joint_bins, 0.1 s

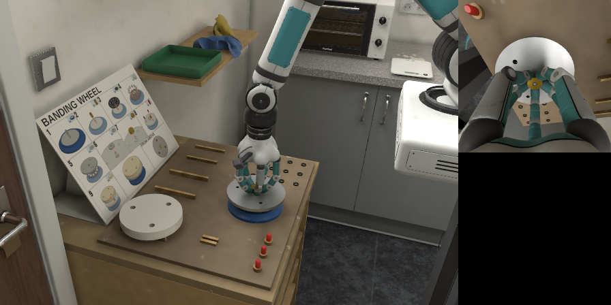R joints -14 38 123 1 19 79, 466 100 924, 0 0 -100, 41 -91 0, 20, tips 0 -18 146, 17 -6 146, 11 15 147, -10 15 146, -17 -5 147. Torso joints 823. Base. Camera 231 990 1562, 28 -81 -51, -94 -34 2

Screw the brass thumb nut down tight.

128 128 128 128 128 129 9 128 128 128 128 128 128 128 128 128 127 127 128 128 128 128 128 128 128 128
